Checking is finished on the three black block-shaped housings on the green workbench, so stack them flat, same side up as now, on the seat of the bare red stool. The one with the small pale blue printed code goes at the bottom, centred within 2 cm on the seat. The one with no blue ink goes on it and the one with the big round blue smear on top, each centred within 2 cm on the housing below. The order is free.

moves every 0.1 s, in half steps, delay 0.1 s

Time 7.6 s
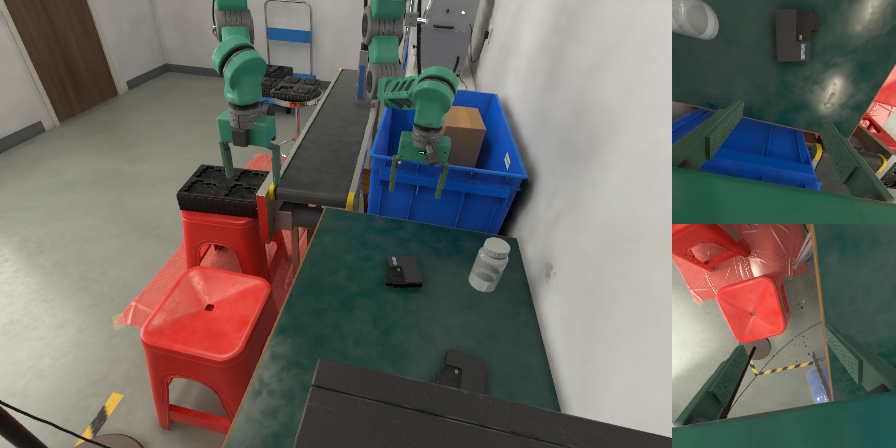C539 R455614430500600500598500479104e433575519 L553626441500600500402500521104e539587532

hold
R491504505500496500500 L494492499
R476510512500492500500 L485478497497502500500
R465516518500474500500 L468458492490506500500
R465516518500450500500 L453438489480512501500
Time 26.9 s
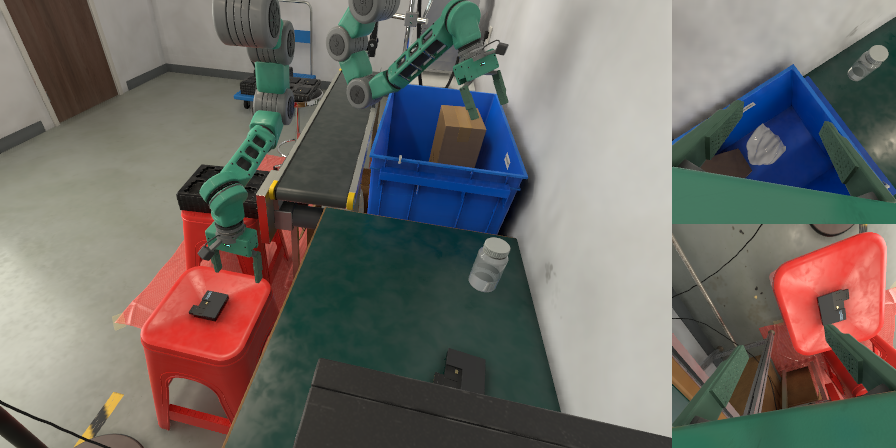C539 R444674411499600500404499528104e458598505 L609593495544582463417521448104e527605563

R587448442500504497500
R590452440502504499500
R592458438502504499500
R594464439499504498500
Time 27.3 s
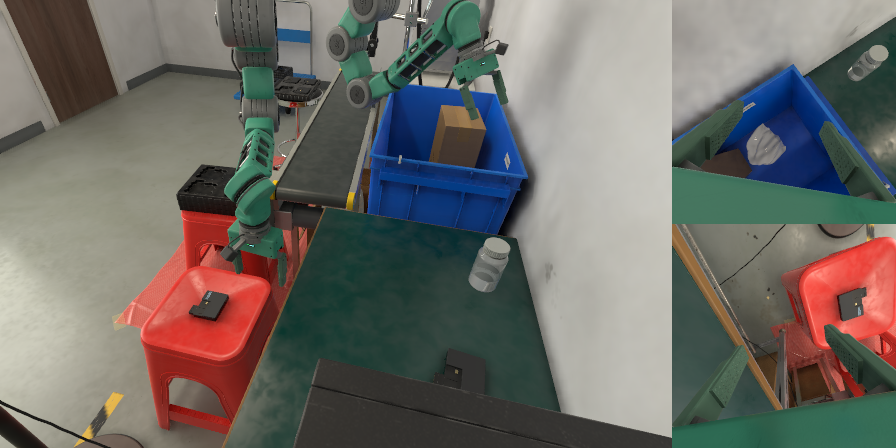C539 R462664399499600500405499531104e450601495 L609593495544582463417521448104e527605563

R594470439499504498500
R594474439499504498500
R596478437502504499500
R598482436502504499500
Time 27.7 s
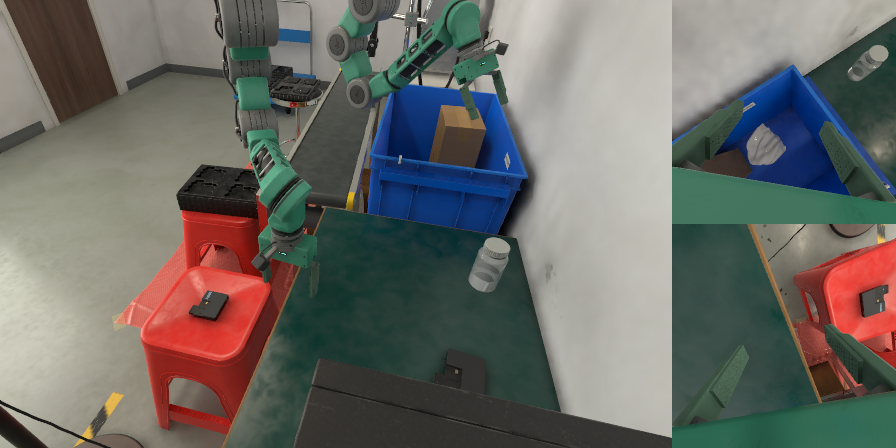C539 R481658387499600500406499534104e450604478 L609593495544582463417521448104e527605563

R598488436499504498500
R594492439499504498500
R594496439499504498500
R596498437499504498500
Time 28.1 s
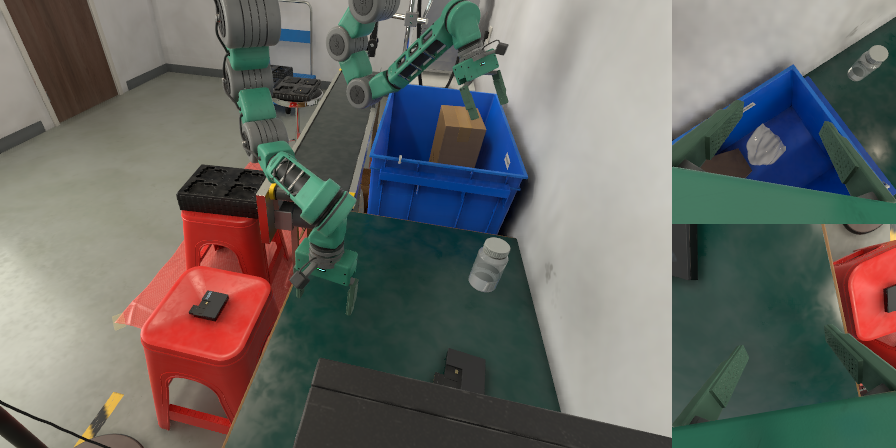C539 R501656374499600501407499536104e458604460 L609593495544582463417521448104e527605563

R598500436499504498500
R596500435499504498500
R596500435499504498500
R595502436499504498500
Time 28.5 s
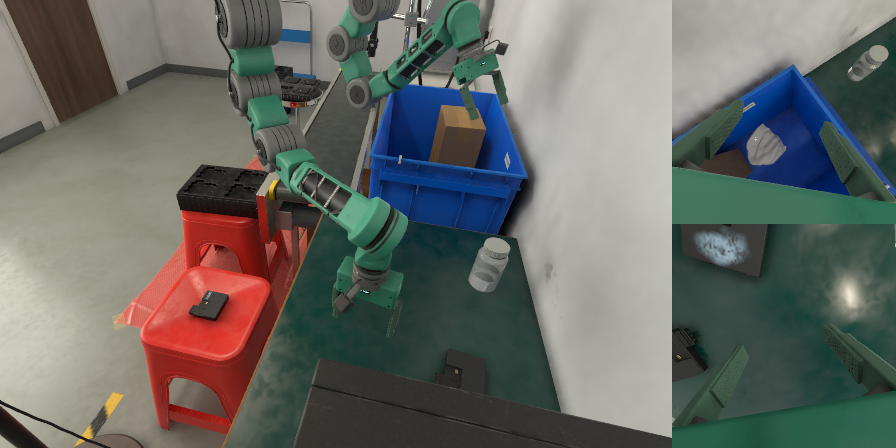C539 R521655361499600501408499539104e470600443 L609592495544582463417521448104e527605563

R593502437
R587502442
R570500453
R548502466
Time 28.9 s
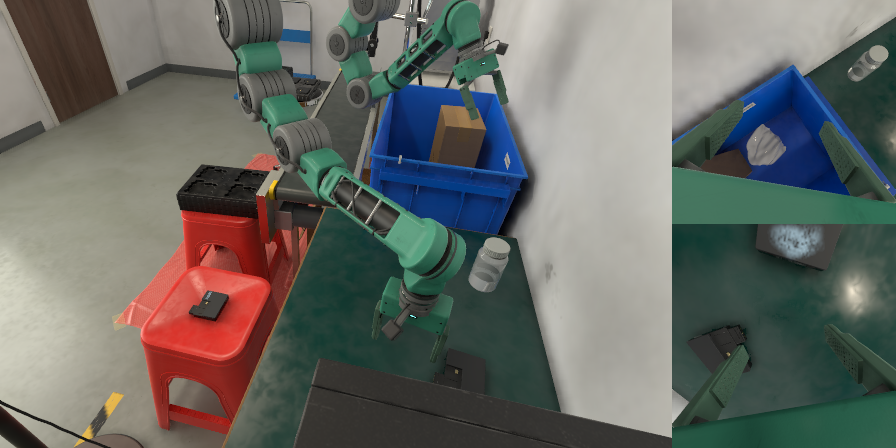C539 R540655349499600501409499540104e484589427 L609592495544582463417521448104e527605563

R523502481
hold
hold
hold
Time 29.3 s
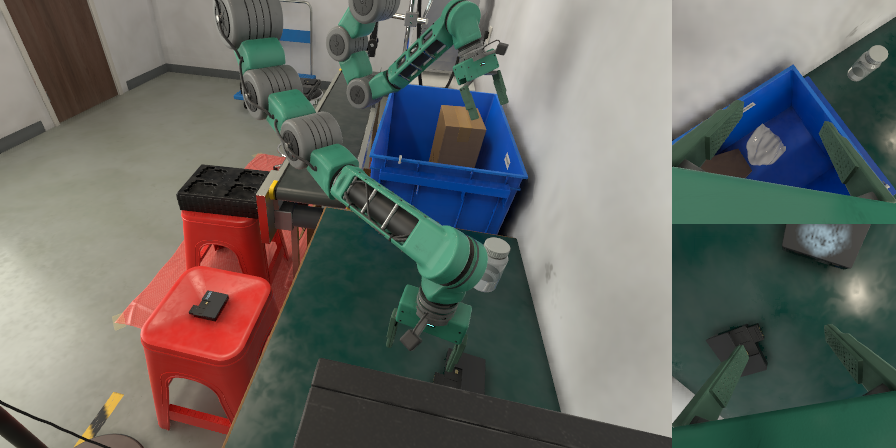C539 R545655346500600500409500540104e489584421 L609593495544582463417521448104e527605563

R500502500
hold
hold
R500502500
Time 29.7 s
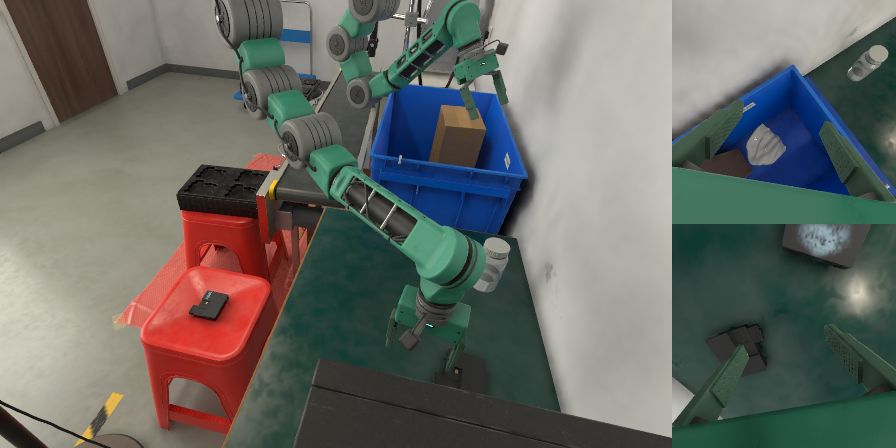C539 R545656346500600500409500540104e489584422 L609593495544582463417521448104e527605563

Re500516497
Re500516497
Re502514499
Re502508499
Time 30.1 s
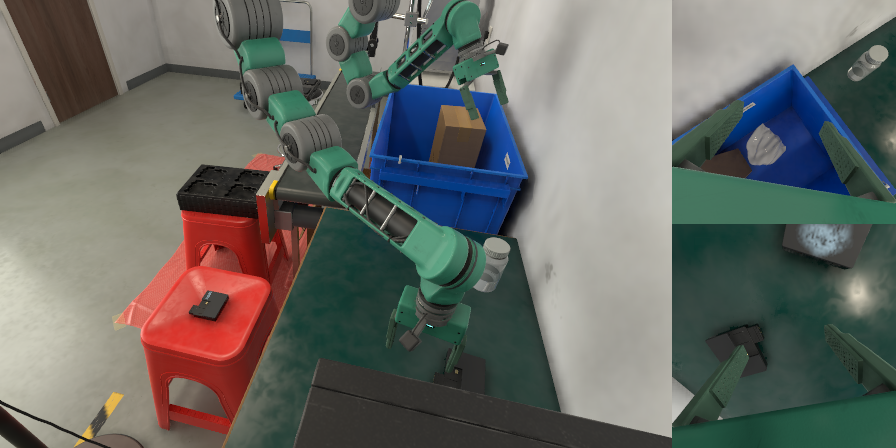C539 R545656346500600500409500540104e489585422 L609593495544582463417521448104e527605563

Re502508499
Re502510499
Re500508500 Le500498500
B504500504
